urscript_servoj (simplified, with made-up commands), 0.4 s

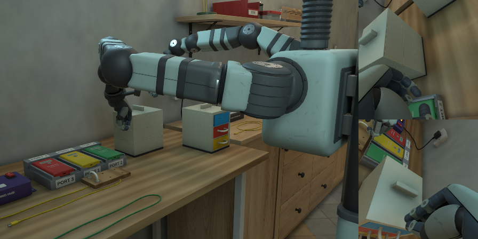R joints 118 7 30 46 0 -53 -57, 671 -79 209, 0 -1 -100, 51 86 0, 0, tips 11 36 103, 18 42 105, 3 42 105, -10 42 102. L joints 99 33 91 72 74 -14 -106, 568 162 129, -11 17 -98, -51 84 20, 6, tips 15 -26 90, 15 -53 92, 6 -37 63, -8 -33 55. Torso joints 679. Base. Camera -221 802 399, 64 -73 -23, -75 -66 0
right: servoj([2.0563, 0.1285, 0.5257, 0.8085, -0.0045, -0.9278, -0.9864])
right: rq_move(255)
right: set_thumb([0.011, 0.036, 0.103])
right: set_index([0.018, 0.042, 0.105])
right: set_middle([0.003, 0.042, 0.105])
right: set_ring([-0.010, 0.042, 0.102])
left: servoj([1.7348, 0.5778, 1.5856, 1.2562, 1.2835, -0.2403, -1.8452])
left: rq_move(235)
left: set_thumb([0.015, -0.026, 0.090])
left: set_index([0.015, -0.053, 0.092])
left: set_middle([0.006, -0.037, 0.063])
left: set_ring([-0.008, -0.033, 0.055])
set_torso([0.679])
set_base([0.000, 0.000, 0.0000])

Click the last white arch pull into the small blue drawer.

right: servoj([2.0588, 0.1281, 0.5261, 0.8079, -0.0036, -0.9302, -0.9854])
right: set_thumb([0.012, 0.038, 0.102])
right: set_index([0.018, 0.040, 0.104])
right: set_middle([0.004, 0.040, 0.105])
right: set_ring([-0.010, 0.043, 0.102])
left: servoj([1.9411, 0.3976, 0.9751, 1.0822, 1.2298, -0.5718, -2.2460])
left: set_thumb([0.015, -0.025, 0.090])
left: set_ring([-0.008, -0.034, 0.055])
set_torso([0.678])
set_base([0.000, 0.000, 0.0001])
